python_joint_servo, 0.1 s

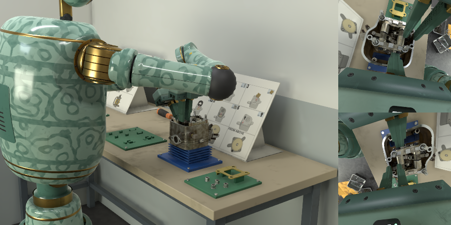R joints 86 45 -79 121 -132 113 128, 414 -156 168, 0 8 -100, 100 -1 0, 14. L joints 63 13 -64 100 93 -86 8, 438 -98 140, 0 -62 -78, -100 -1 0, 0. Torso joints 312. Base. Camera -552 -1404 606, 57 78 -26, 81 -58 1
right.servo_j([1.498, 0.781, -1.375, 2.104, -2.308, 1.966, 2.238])
right.gripper.move(0.014)
left.servo_j([1.093, 0.230, -1.112, 1.741, 1.624, -1.509, 0.147])
left.gripper.move(0.000)
torso.move(0.312)
base.move(0.000, 0.000, 0.000)

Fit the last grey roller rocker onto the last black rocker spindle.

right.servo_j([1.495, 0.785, -1.374, 2.107, -2.308, 1.962, 2.238])
right.gripper.move(0.019)
left.servo_j([1.092, 0.226, -1.110, 1.742, 1.622, -1.504, 0.146])
